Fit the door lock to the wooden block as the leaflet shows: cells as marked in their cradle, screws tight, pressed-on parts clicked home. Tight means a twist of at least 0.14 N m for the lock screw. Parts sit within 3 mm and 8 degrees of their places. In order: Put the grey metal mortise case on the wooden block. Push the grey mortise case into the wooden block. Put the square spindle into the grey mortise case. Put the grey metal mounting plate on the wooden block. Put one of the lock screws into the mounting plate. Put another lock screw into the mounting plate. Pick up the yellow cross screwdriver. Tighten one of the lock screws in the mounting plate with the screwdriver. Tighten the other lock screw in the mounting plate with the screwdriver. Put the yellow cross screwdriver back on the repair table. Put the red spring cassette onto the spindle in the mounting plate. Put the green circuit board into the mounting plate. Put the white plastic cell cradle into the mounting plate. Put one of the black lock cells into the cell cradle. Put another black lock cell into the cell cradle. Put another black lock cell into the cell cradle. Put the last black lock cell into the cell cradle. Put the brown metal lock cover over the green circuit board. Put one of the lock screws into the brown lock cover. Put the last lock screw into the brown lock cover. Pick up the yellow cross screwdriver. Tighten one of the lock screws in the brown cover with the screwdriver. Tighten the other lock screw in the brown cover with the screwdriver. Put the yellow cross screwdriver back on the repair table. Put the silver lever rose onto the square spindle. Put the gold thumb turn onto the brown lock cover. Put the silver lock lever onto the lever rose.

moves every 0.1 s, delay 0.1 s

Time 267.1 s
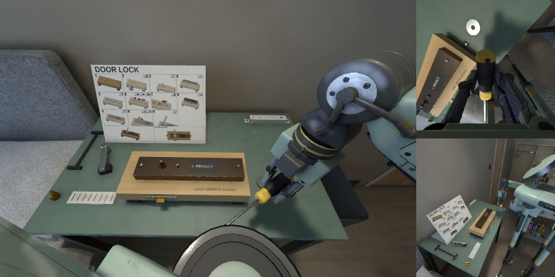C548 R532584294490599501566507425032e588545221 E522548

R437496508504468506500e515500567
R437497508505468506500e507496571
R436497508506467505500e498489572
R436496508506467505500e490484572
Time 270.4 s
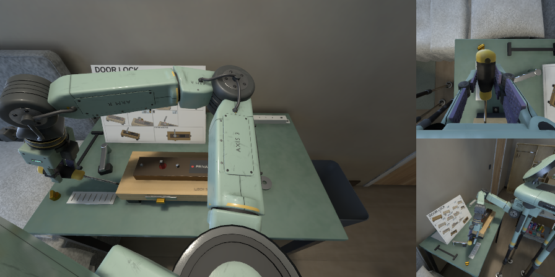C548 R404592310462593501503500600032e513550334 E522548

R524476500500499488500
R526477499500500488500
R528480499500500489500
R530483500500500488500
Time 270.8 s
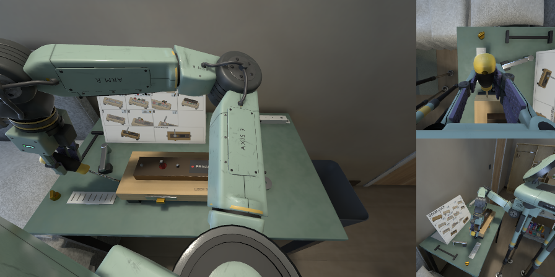C548 R414584310475597501502499600031e515542331 E522548

R531486500499500488500
R531489499500500488500
R532492499500500488500
R528495499499500490500
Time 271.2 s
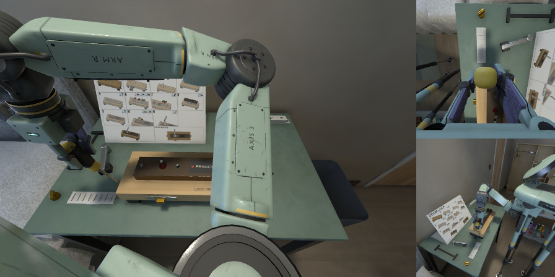C548 R427578310491600501502499600031e519537328 E522548

R521498500499500492500
R512499500500500495500
hold
hold
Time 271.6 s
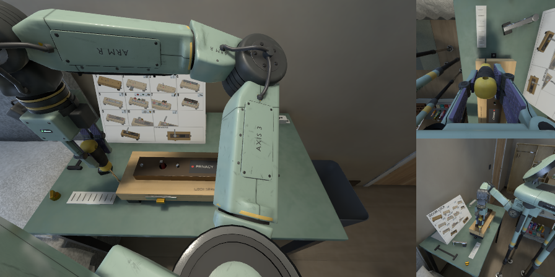C548 R435577310499600501502499600031e522536327 E522548

hold
R497492500
R495484500500498499500
R499477502500485499500
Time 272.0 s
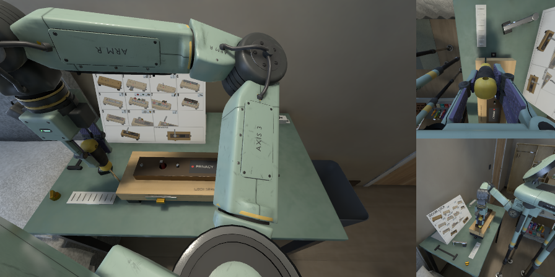C548 R434574310501600500501500600031e520534327 E522548

R506472504500471500500e496509505
R510476506500461500500
R511483506500456499500e501510505
R511487506500453499500e507502500
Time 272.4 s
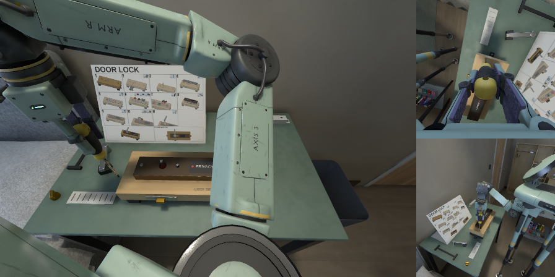C548 R437564312500600501457499590031e518538329 E522548

R512487506500453500500e511497497
R513488507500453500500e513495496
R512489507500452499500e514494495
R511491506499453499500e510498497
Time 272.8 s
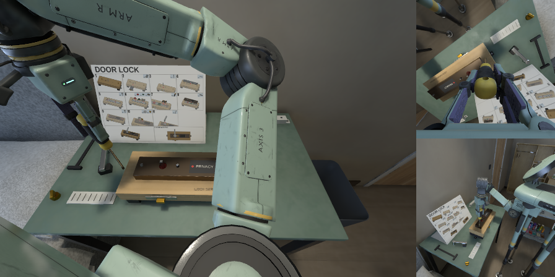C548 R443558315500600501405500532031e523536327 E522548

R512491506499453499500e510500498
R512492506500452500500e509503500
R512494506500452500500e510502499
R512498507500454499500e512501497
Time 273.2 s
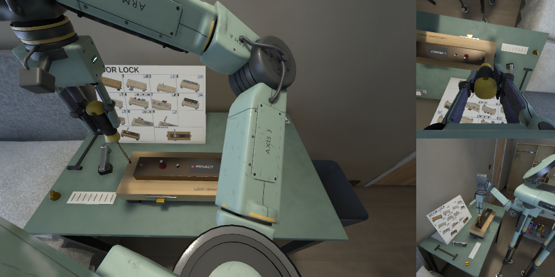C548 R447555317500600500404500471031e527537327 E522548

R511502506500456499500e514500496
R508508504500467500500e514500496
R504512502500482500500e513499496
R502509501500493500500e508499497
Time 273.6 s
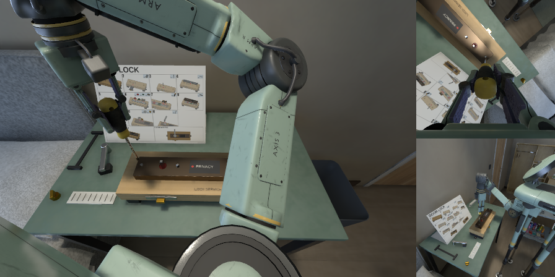C548 R452557319500600500434500425031e532537325 E522548

Re503500499
hold
hold
R499500499
R497501499
